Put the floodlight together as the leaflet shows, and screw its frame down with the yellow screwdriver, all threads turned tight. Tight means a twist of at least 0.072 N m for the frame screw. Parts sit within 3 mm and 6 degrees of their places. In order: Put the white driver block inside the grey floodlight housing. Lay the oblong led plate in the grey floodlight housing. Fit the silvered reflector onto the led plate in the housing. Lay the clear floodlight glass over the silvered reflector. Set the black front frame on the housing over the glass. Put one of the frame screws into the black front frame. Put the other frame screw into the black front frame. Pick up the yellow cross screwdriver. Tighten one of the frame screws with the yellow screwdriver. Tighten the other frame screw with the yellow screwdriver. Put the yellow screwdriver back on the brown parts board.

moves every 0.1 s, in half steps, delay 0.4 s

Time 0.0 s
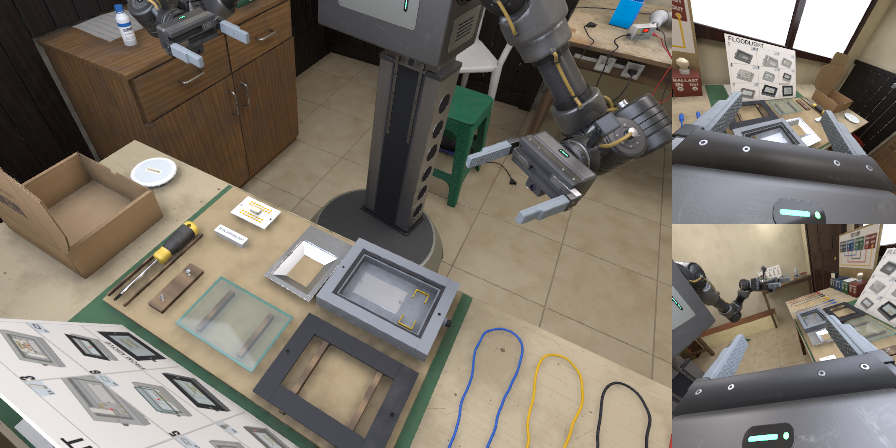C548 R450588445580507440439505421110e408611543 L560597359408507462461494592110e645627433

hold
B503500505
B509500517
B517501533
R500502494 L501504496 B526501547
B532502558
R500502494 L501502496 B536502566
B538502570
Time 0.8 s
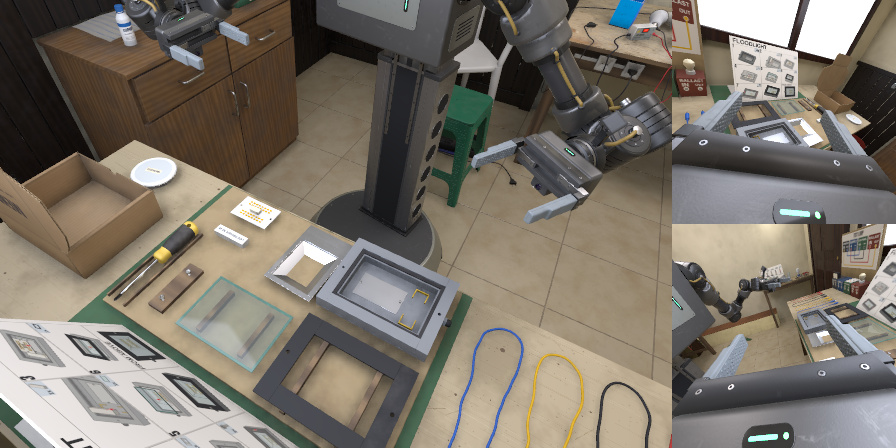C548 R451588441581507442442504419110e406611539 L564597358409507459458494591110e645627433

B537502567
B534502563
B529502555
B522501540
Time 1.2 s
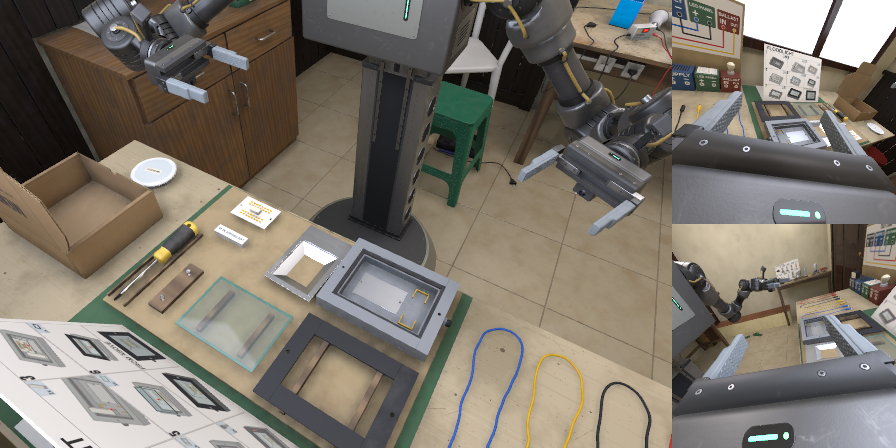C548 R457588412591507458458505409110e397611504 L584597352418507443442494582110e650627441

B514501523
R498498506 L497498503
R496498507
hold
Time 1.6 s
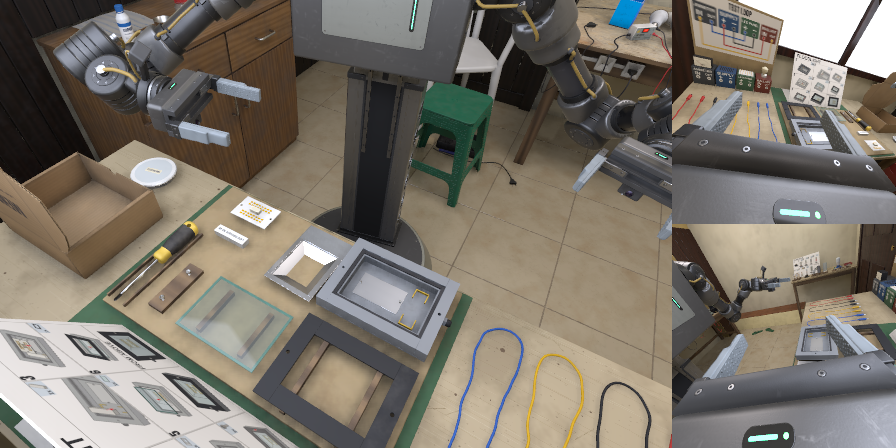C548 R469589386597507475475505403110e393611464 L604598349430507429429494570110e654626450

hold
hold
hold
hold
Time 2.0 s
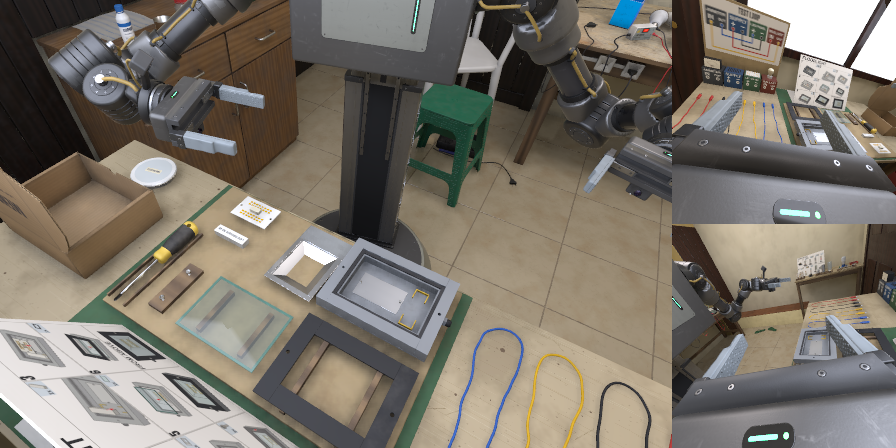C548 R470588384597507477477505403110e393611455 L607597349431507428427494568110e654627451

R494510506503502505460 L479504506499504496460
R488524513505504512460 L457510512500510492460
R479542521508506521460 L430518516502516488460
R472554529510508528460 L414520521502520486460
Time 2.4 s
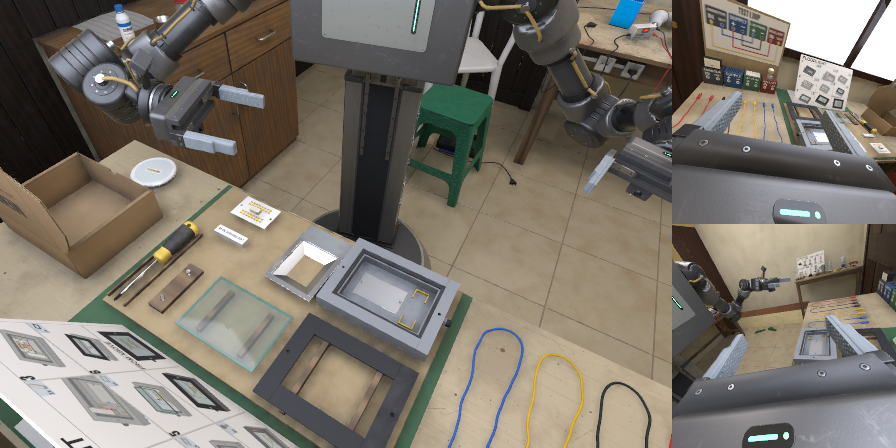C548 R471588383597507477477505403110e393611456 L607598349431507428427494568110e654627451

R468564536512512535460 L395524526501524484460
R465570539513512538461 L388528530502526482463
R463572539513512540500 L384530531500526479500
R461570538513512540500 L382532530500528479500e486500424
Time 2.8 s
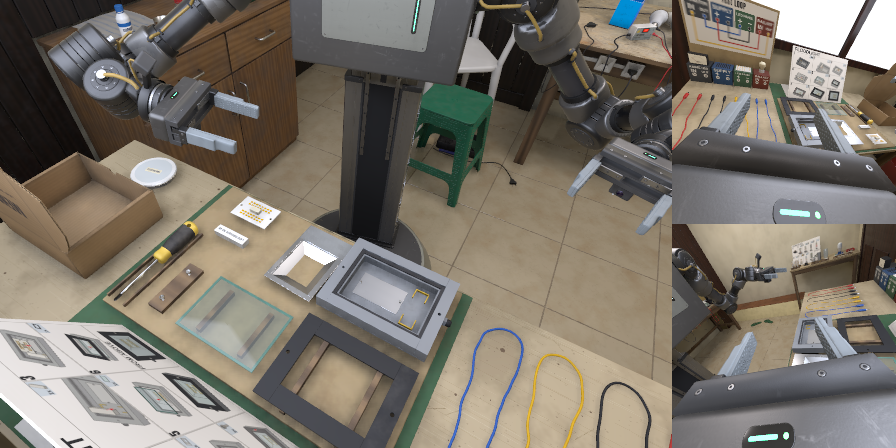C548 R468594386595517475473506404075e390609459 L597600351427512433432497573082e654626449

R461570538515512538500e470458535 L382530528502528480500e479500414
R458570539515512538500e469452532 L384530531502528480500e469498404
R458568539513512538500e470448528 L385530531502528480500e458498399
R460568542513512538500e477456520 L385530531502528480500e449496394
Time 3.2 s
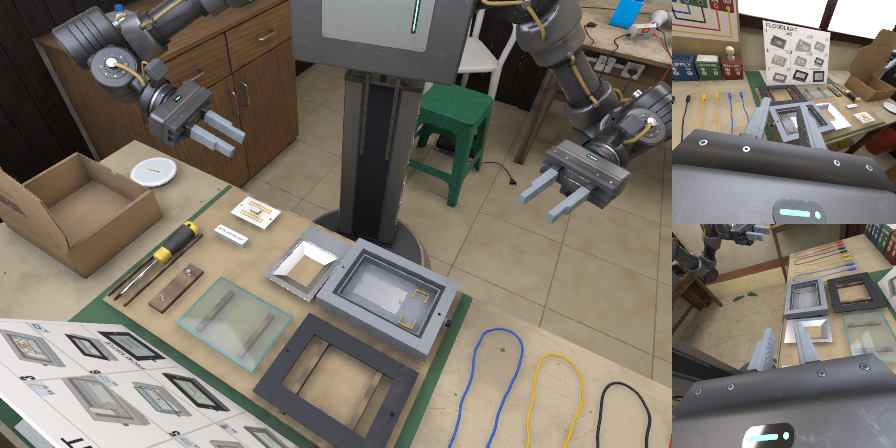C548 R461608394585543470464506407028e384604467 L575606356419522446446505584038e654626440

R461564538514510536500e481458513 L384530529502528480500e449482388
R464558535513510533500e488468505 L384530529502528480500e445472387
R471544527509508526500e491476501 L386530529500528479500e433470387
R481528519505506518500e494486498 L385528531500526479500e422464388
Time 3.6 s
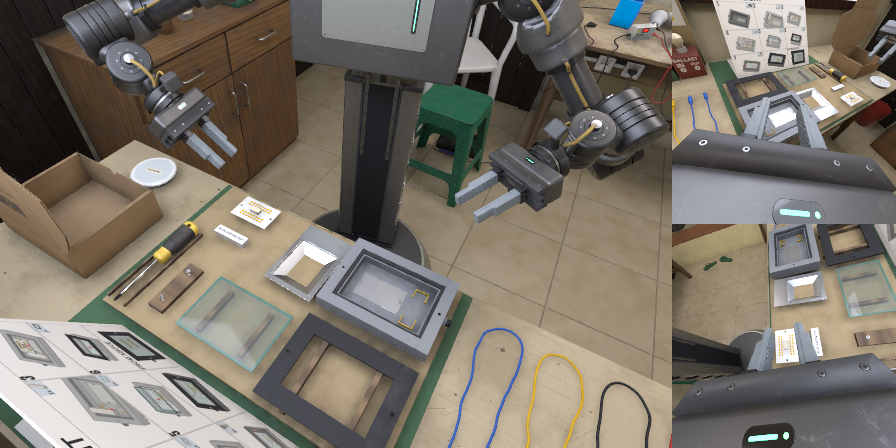C548 R453621401568566468455504411028e378595474 L552612362414534463464510593038e648626422

R491514510503502509500e497492497 L386530529502526480500e414458392
L386530529502528480500e401456400
L389530528502528480500e389456411
L386530529503528478500e381452417
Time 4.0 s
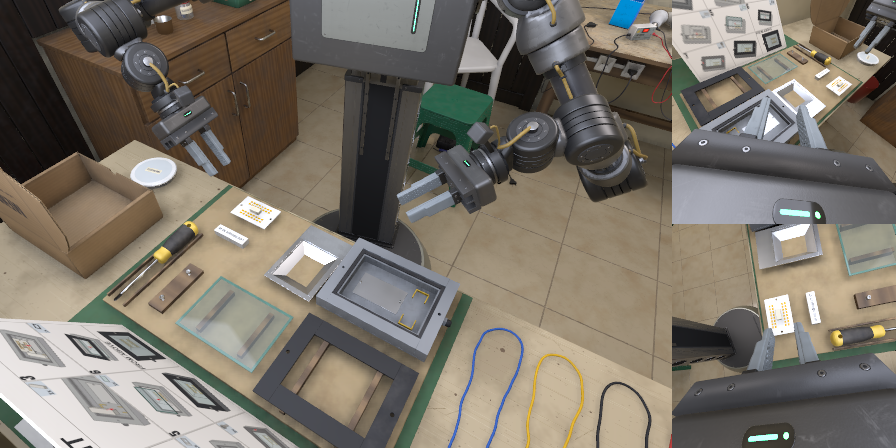C548 R446632407551580470449500414028e375588476 L529618368414546479483513598038e637623400

L385530531503528478500e378446426
L386528529502528480500e372446439
L389528528500526479500e367454456
L389528528500526479500e365446464
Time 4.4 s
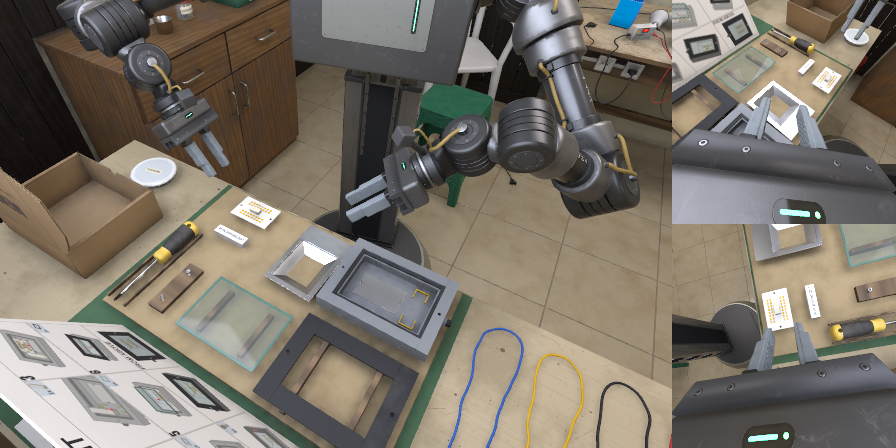C548 R446633408549582470449500414028e375587475 L507624373418558495503513599038e618615381

L388528530502526480500e360444477
L389528528502528480500
L390528529502528480500
L393528527500526481500
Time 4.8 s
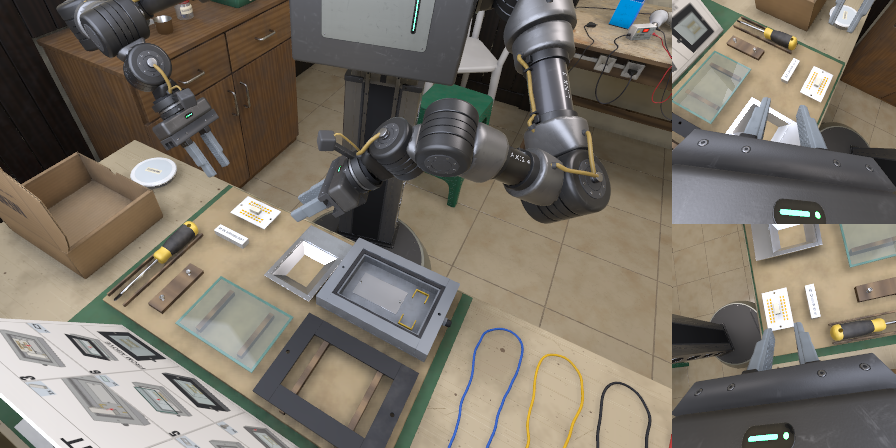C548 R446633408549582470449500414028e375587475 L484630379428569510523510597038e594606369

L407540523499522483500
L425552519500518487500
L457554512500510492500
L482544505
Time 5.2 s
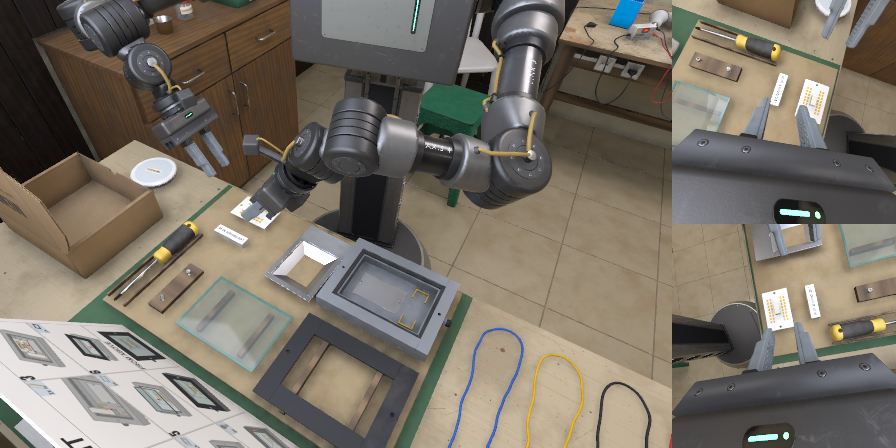C548 R446633408549582470449500414028e375587475 L463636384442578524542503591038e566595366

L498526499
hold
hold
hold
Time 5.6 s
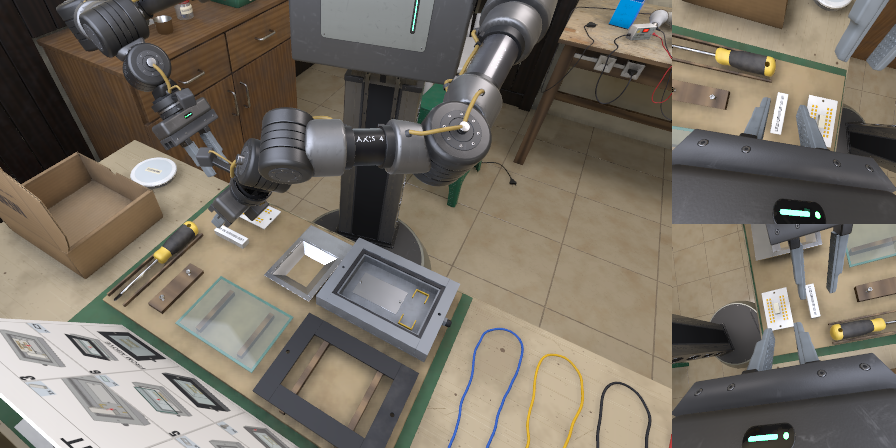C548 R446633408549582470449500414028e375587475 L450645388451582530552499586038e544589373

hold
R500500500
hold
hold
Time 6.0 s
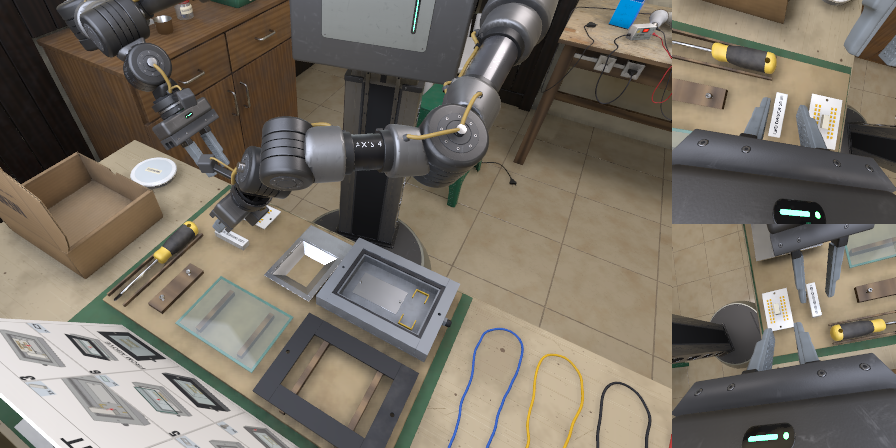C548 R446633408549582470449500414028e375587475 L450648387451582530551500586038e544591374

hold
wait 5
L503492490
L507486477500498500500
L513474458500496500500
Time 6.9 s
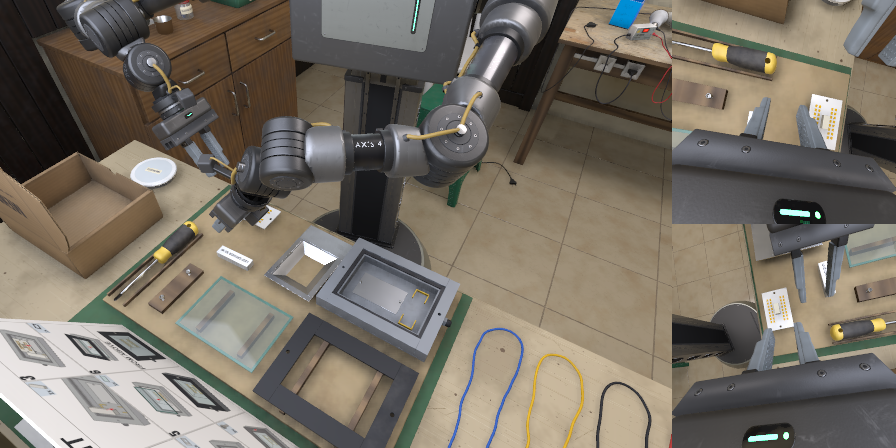C548 R446633408549582470449500414028e375587475 L450647387451582530551500586038e544591374

L517472445500496500500
L518488443500496500500
L516512448500496500500
L511526470
L504526489
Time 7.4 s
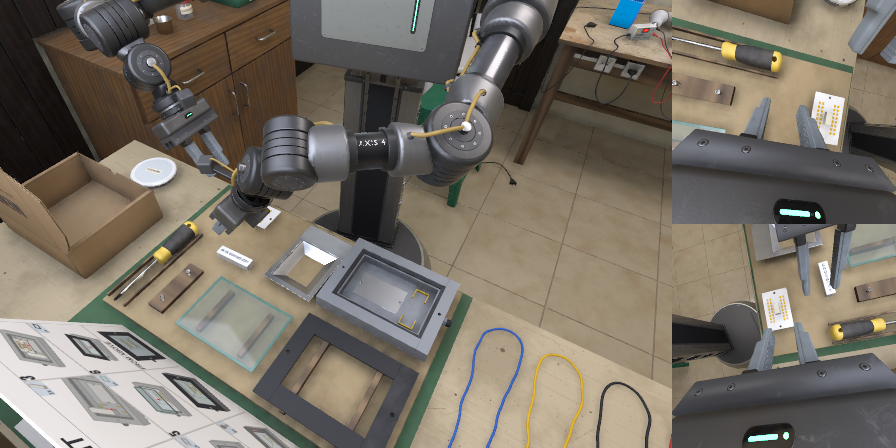C548 R446633408549582470449500414028e375587475 L451645383451582529550500587038e545589372

L500518500
hold
hold
hold
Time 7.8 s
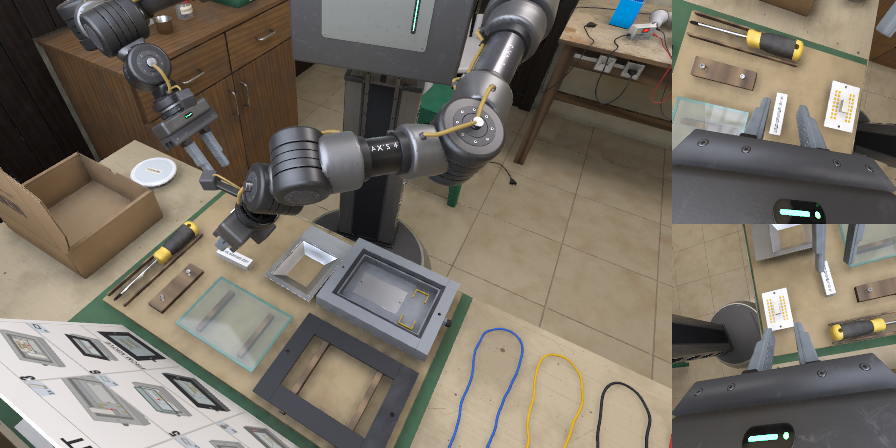C548 R446633408549582470449500414028e375587475 L454645373450582528548500588038e547586370

hold
hold
hold
L500512500
L500524500
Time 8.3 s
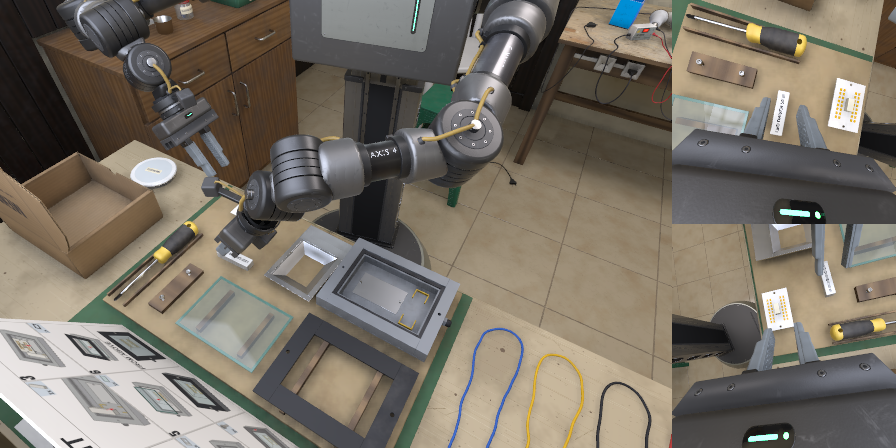C548 R446633408549582470449500414028e375587475 L454648373450582528548500588038e547587371

L502538501
L501544498
L501540498
L500530500
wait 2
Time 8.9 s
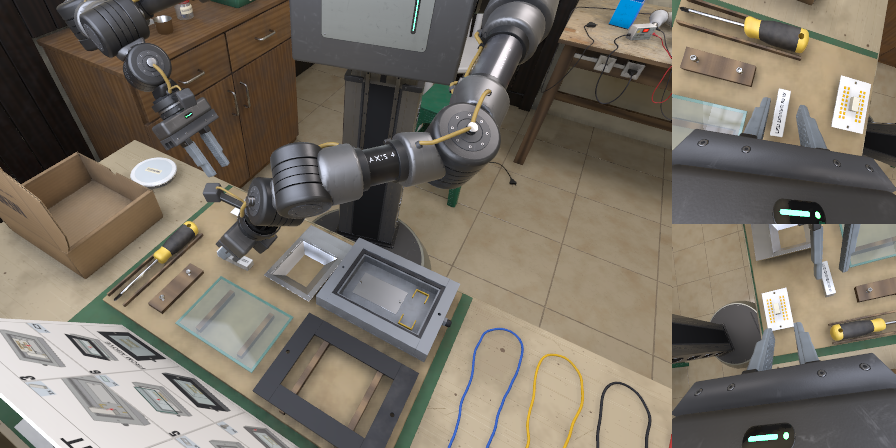C548 R446633408549582470449500414028e375587475 L454652373450582528548500588038e547589371

hold
L503500499500498500462
hold
L500500500500500500500
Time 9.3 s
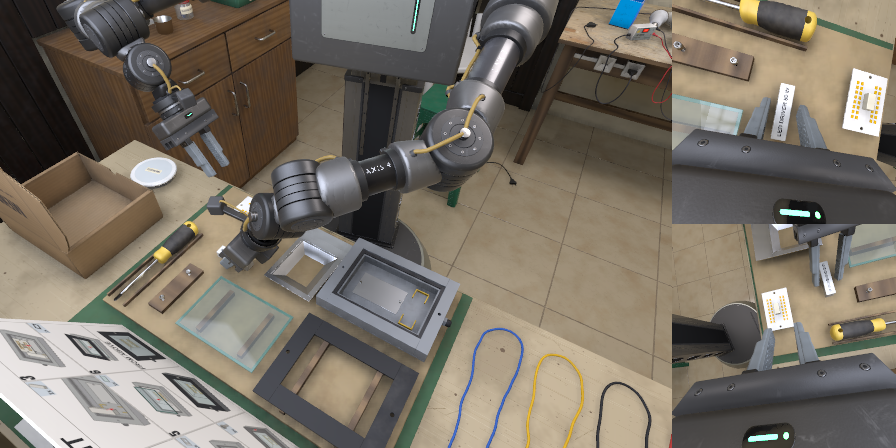C548 R446633408549582470449500414028e375587475 L454658373450582528548500588038e546592373

hold
hold
hold
hold
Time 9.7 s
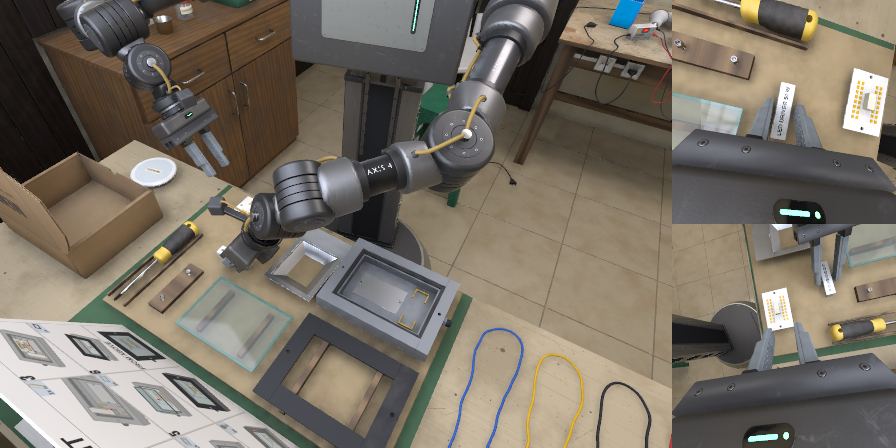C548 R446633408549582470449500414028e375587475 L454658373450582527547500588022e547592373

hold
L500484500
L500464500
L503434499e510476487
L509414497500496500500e519472481
L531420489500484500500
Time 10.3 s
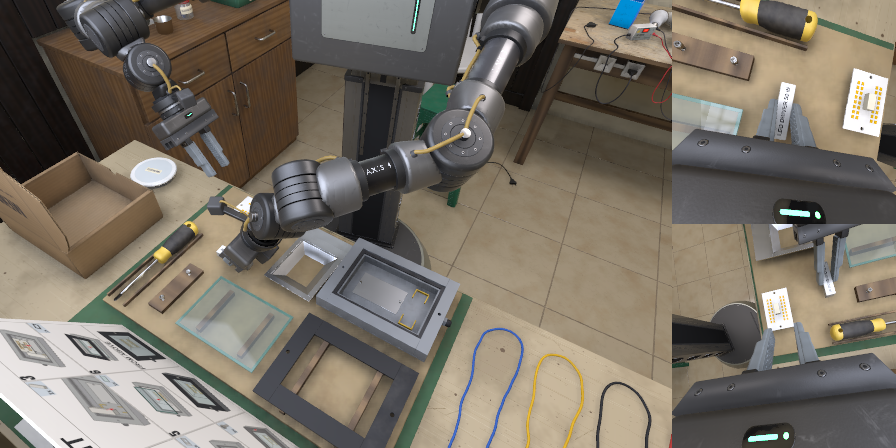C548 R446633408549582470449500414028e375587475 L454658373450582528548500588019e546592373

L552442481500472500500
L569470473500464500500
L574488471502460501500
L577500469502460501500
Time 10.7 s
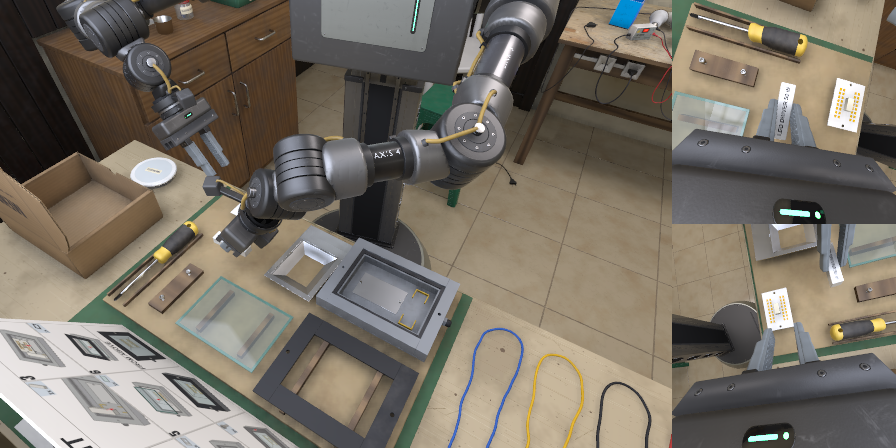C548 R446633408549582470449500414028e375587475 L455645373449582526546500589019e548588370

L574500471500460500500e589512484
L574500471500460500500e584502484
L574500471500460500500
L576502471500460500500
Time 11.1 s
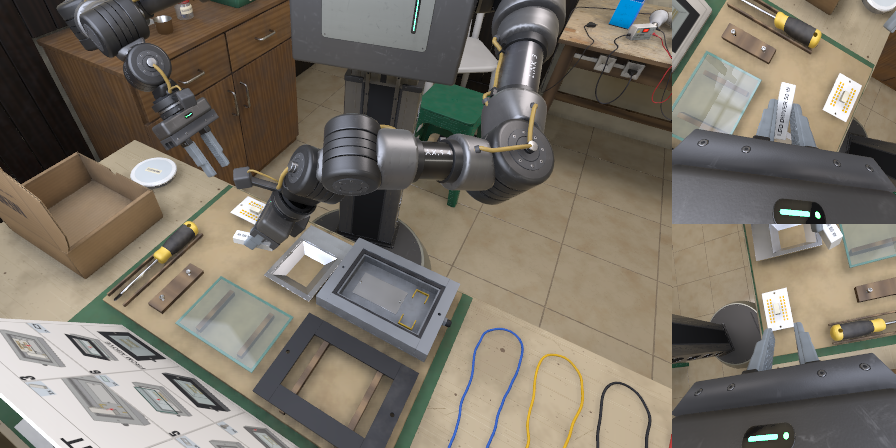C548 R446633408549582470449500414028e375587475 L468639368444582513522500598019e564591365

L576500471500460500500
L577500469500460500500
L577500469500462500500e566482496
L578500470500462500500e566476496
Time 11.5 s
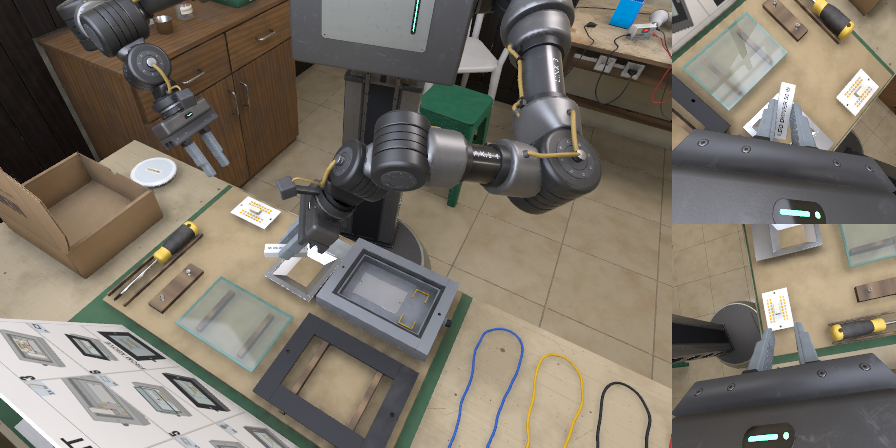C548 R446633408549582470449500414028e375587475 L483639362443582497495500600019e581593363

L578498470500460500500e561478498
L578500472500460500500e555474498
L578500472500460500500e551468497
L578500470500460500500e547466498
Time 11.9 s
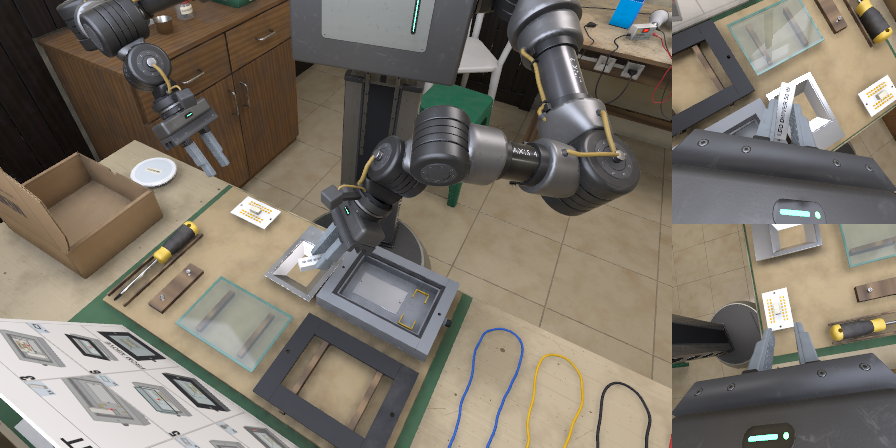C548 R446633408549582470449500414028e375587475 L498639356446582481468500595019e594594363

L580500471500460500500e542460499
L578498470500460500500e541456496
L580500473500460500500e537452497
L580504473501460498500e529444494
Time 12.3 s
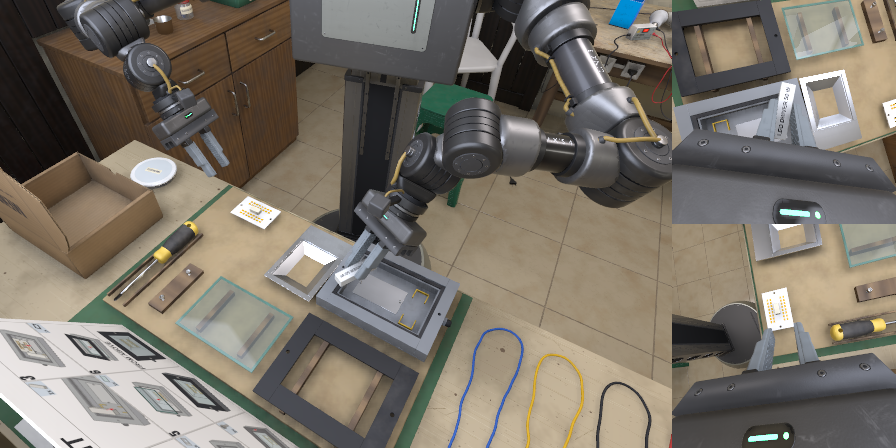C548 R446633408549582470449500414028e375587475 L514639350452582467443500582019e606588362

L575510475501464498500e526454498
L552526481501474498500
L528542490502486501500
L509540497500494500500
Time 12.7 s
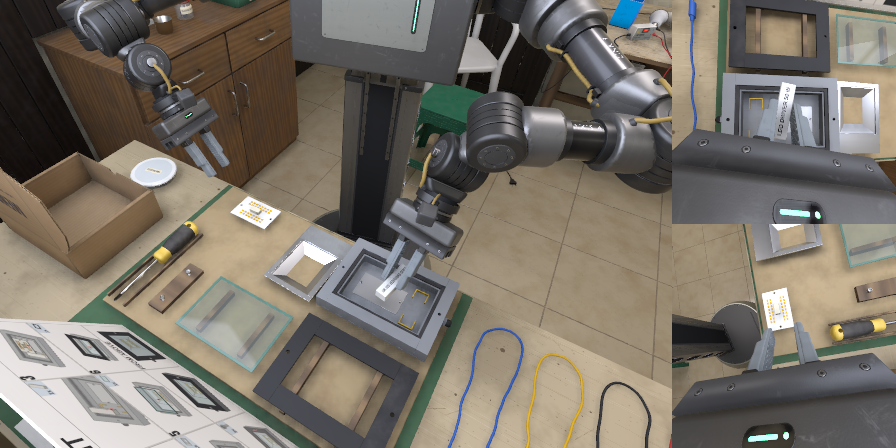C548 R446633408549582470449500414028e375587475 L530639345463581456423500564019e615580362

L502526501
L499510502
L499504502
hold
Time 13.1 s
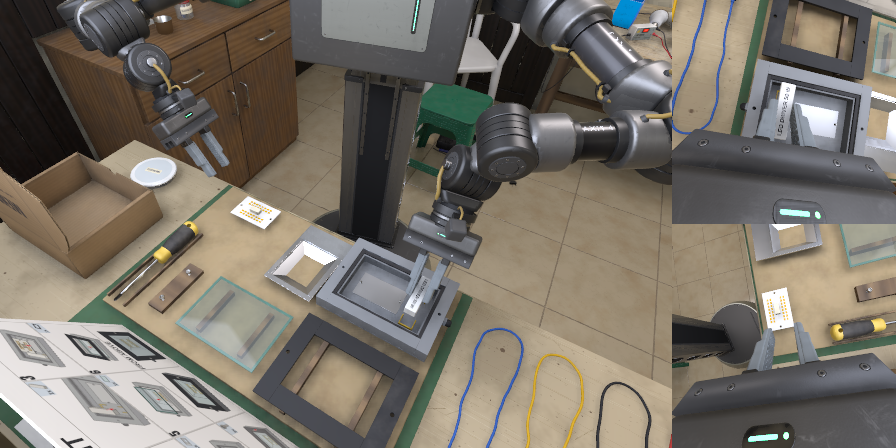C548 R446633408549582470449500414028e375587475 L539645342471582451414500551019e619577363

hold
hold
hold
hold
hold
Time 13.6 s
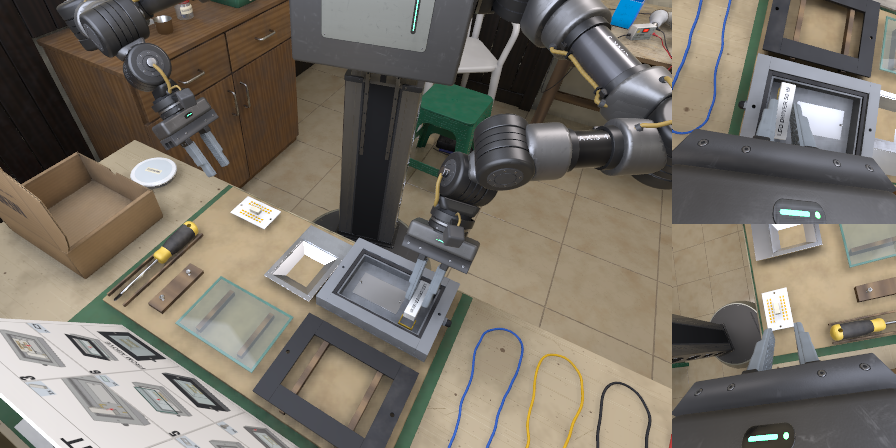C548 R446633408549582470449500414028e375587475 L539647342471582450414500551019e620580364

hold
L500510500
L499520502
L501528503
L501528503
L501522503502500501500
L499516502
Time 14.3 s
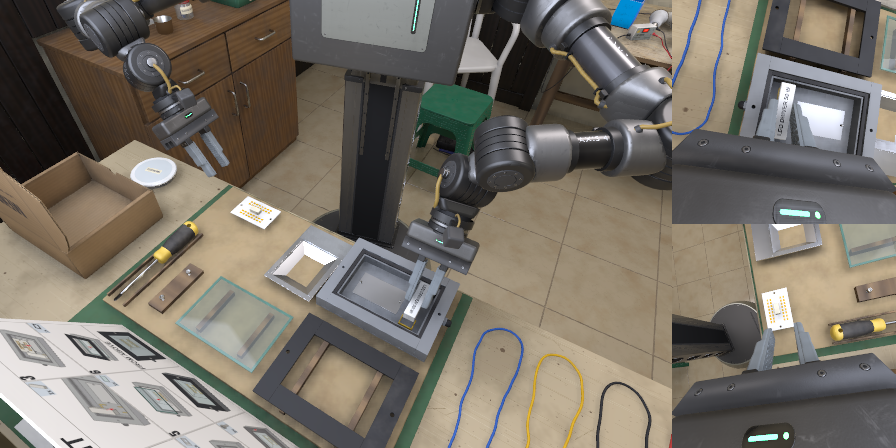C548 R446633408549582470449500414028e375587475 L539649342471582450414500551019e620580364

hold
hold
hold
hold
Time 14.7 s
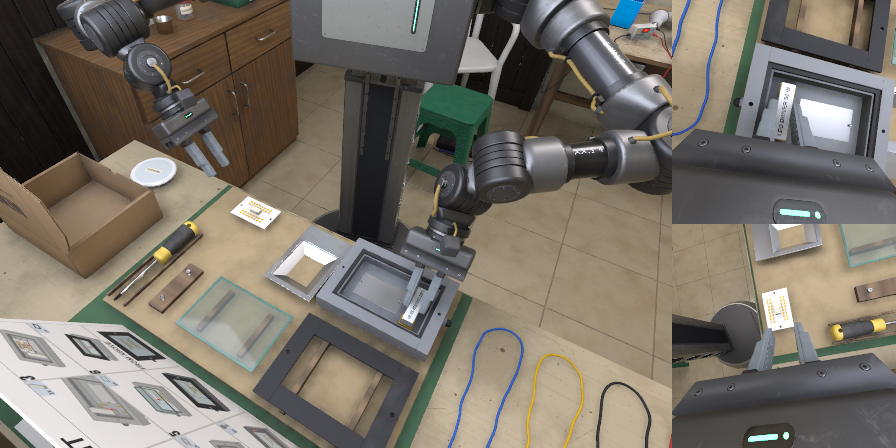C548 R446633408549582470449500414028e375587475 L539653342471582451414500551019e620584365

hold
L500500500500500500510
L500500500500500500507
hold
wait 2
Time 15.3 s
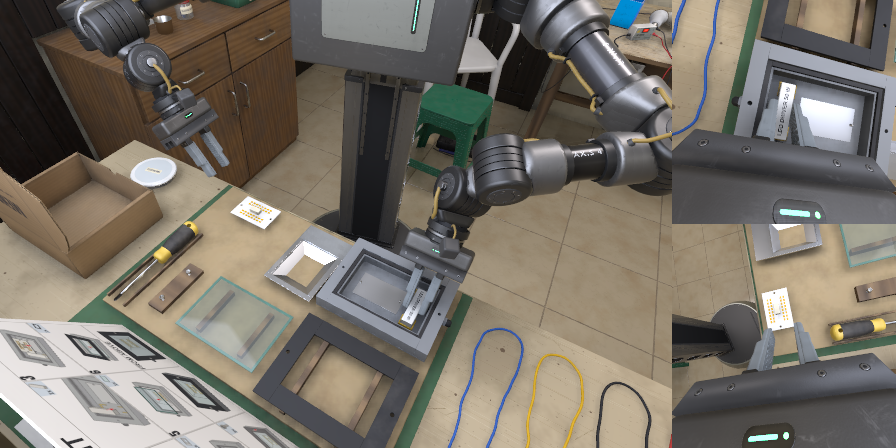C548 R446633408549582470449500414028e375587475 L539654342471582451414499551019e621585366

hold
R514502496e502500488 L500486500
R530506491e505502472 L500468500
R556512482e512510447 L500440500
R570520476500502500500e521518431 L508424502500502500540
R570536478e528532437 L531418510500506500540
